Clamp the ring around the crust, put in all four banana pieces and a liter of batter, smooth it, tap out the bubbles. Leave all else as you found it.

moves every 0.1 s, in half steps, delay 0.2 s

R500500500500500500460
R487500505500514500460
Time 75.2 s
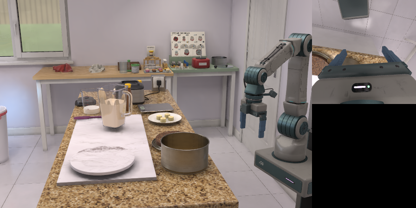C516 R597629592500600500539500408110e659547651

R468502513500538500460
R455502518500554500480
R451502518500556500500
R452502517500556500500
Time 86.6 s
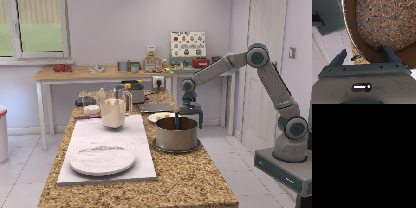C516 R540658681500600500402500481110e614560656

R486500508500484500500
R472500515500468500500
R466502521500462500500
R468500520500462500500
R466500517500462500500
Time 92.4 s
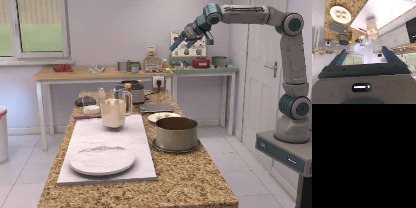C516 R526549662443567548435500424110e644523650

hold
hold
hold
hold
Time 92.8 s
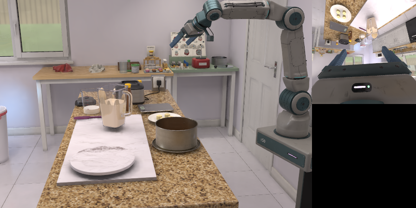C516 R526548662443567548435500424110e645519650

hold
B500500498
B500500494
B500500487
B500500479
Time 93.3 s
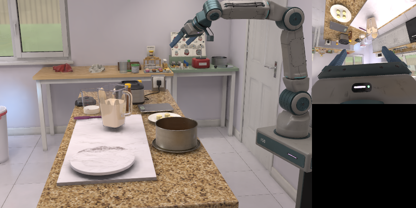C516 R526548663444567549435500424110e645519651

R499500503 B500500472
B500500466
B500500461
R501500502 B500500455
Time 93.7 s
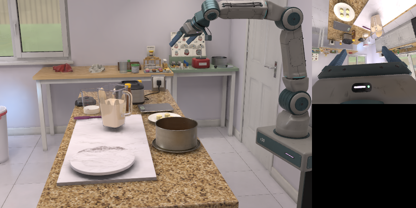C516 R526548674447567553429500430110e644519653

B500500450
R501498502 B500500444
B500500440
B500500435
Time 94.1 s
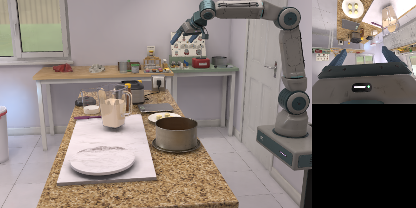C516 R530548696456567560419500441110e643519658

R501500502 B500500431
B500500426
B500500423
B500500420
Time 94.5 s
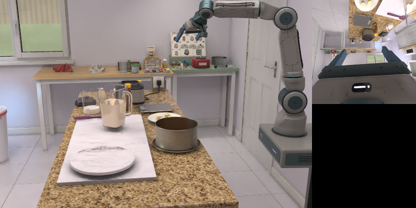C516 R541548725469567568409500458110e644519664

B500500418
B500500416
R501500502 B500500414
B500500413
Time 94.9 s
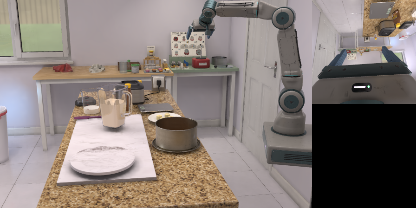C516 R560548755486567573402500481110e646519672

R500500500500502500500 B500500413
B500500413
B500500414
B500500415
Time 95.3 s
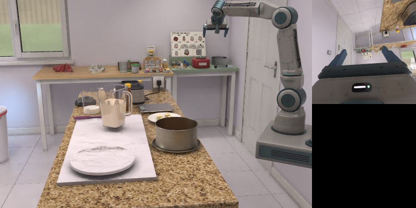C516 R589548782506567574400500508110e649519679

B500500417
B500500419
B500500421
B500500425
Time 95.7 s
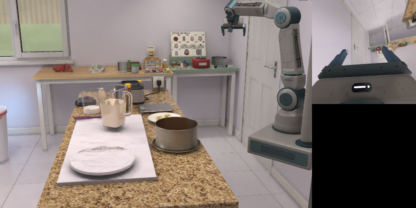C516 R621548799524567571405500532110e655519685

B500500429
B500500433
B500500437
B500500442
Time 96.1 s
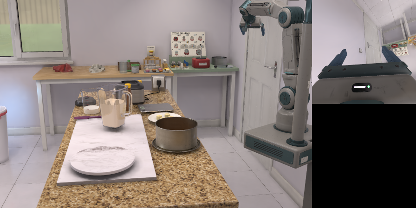C516 R652548807538567564414500552110e660519688

B500500448
B500500453
R498500501 B500500459
B500500465
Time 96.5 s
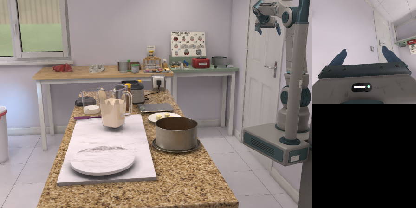C516 R679548809549567556425500566110e665519690

R497500499500498500500 B500500472
B500500478
B500500484
R498500501 B500500490
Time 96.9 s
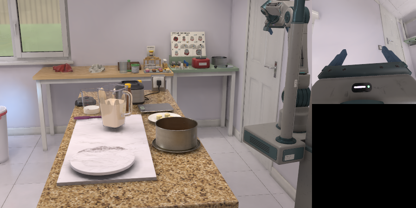C516 R690548808553567553429500571110e668519691

B502500497
B512500500
B528500501
B542500500
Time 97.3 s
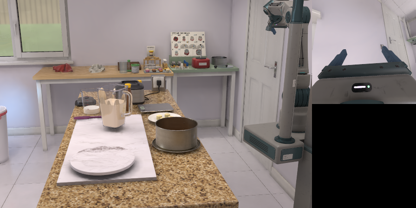C516 R692548809554567552431499572110e668519693

B547500500
B543500500
B530500500
B514500500
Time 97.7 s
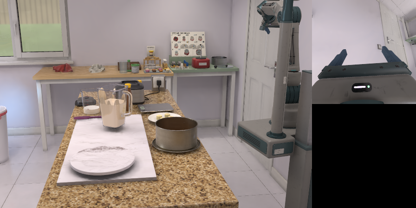C516 R686548828554567552431500572110e662519710

B504500504
B502500510
B505500519
B509500527
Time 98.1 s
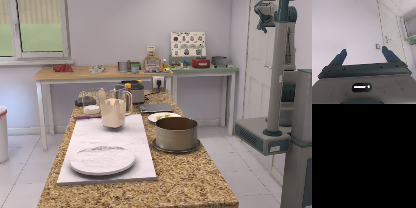C516 R683548831553567552430500571110e661519714

R498500501 B512500534
B514501540
B516501547
R498500501 B518501553
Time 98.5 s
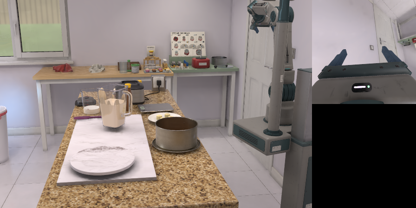C516 R667548837548567557423500564110e656519718

B521501558
R498500501 B523501563
B524502568
R497500499 B525502573
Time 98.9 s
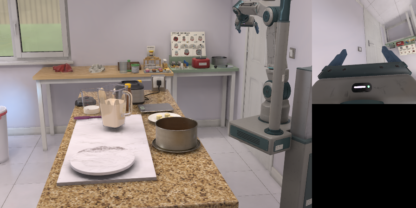C516 R633548843536567565412500548110e647519723

B527502576
B528502578
B529502581
B529503583
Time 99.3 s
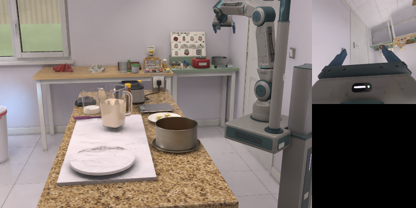C516 R597548842522567571404500530110e634519728

B530503584
B530503583
B529503581
B529503582
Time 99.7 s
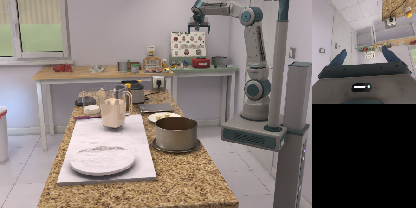C516 R549548828501567574400500501110e618519730

B529503580
B528502577
B526502574
B525502571
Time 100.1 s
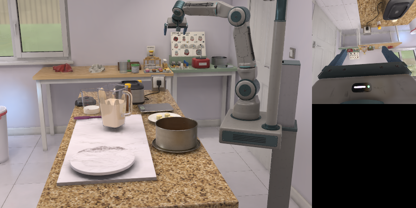C516 R516548810485567573402500480110e603519728

B524502568
B522502563
B520502558
B518502551
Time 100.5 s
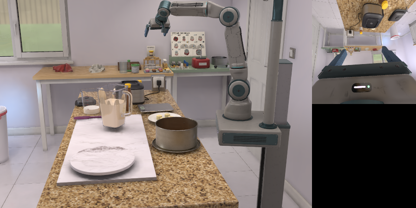C516 R489548785470567568408500460110e591519723

B516501545
R501500502 B514501538
B512501533
B509501527
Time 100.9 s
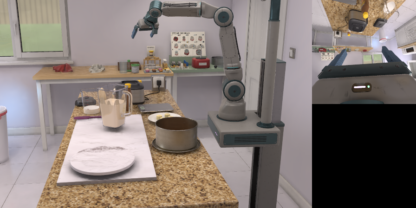C516 R473548766461567564415500448110e583519718

R501500502 B506501519
B503501511
R502500504
hold
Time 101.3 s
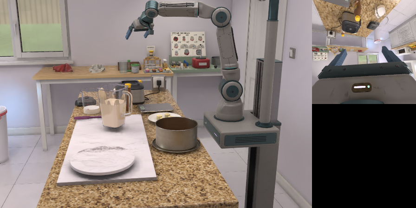C516 R468548758458567561418500443110e580519716

hold
hold
hold
hold
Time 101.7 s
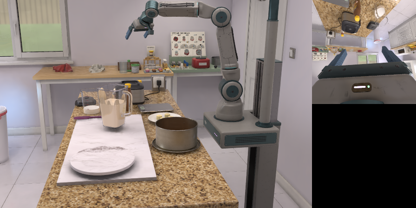C516 R468548758457567561418500443110e580519716

R518550490492490490460 B500500500
R535600481487482480460
R546618479483478477460
R545618478482478476479
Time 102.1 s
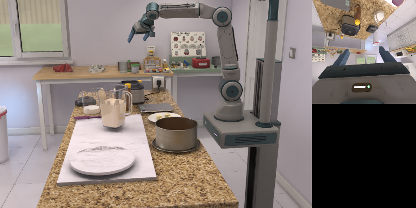C516 R472559756458572555422503438069e584518716

R544618476482478476500
R544618476482478476500
R545616478482478476500
R546616479482478476500
